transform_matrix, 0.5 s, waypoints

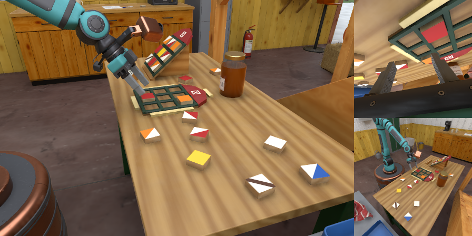R 652 173 83, 60 1 -80, 0 100 1, 67. Camera 815 -597 404, -6 87 -49, 100 7 0
matrix: -0.797 -0.003 0.604 0.652 0.003 1.000 0.009 0.173 -0.604 0.009 -0.797 0.083; gripper: 0.067

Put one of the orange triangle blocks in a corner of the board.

matrix: -0.631 0.612 0.477 0.671 0.487 0.791 -0.371 0.086 -0.604 -0.002 -0.797 0.089
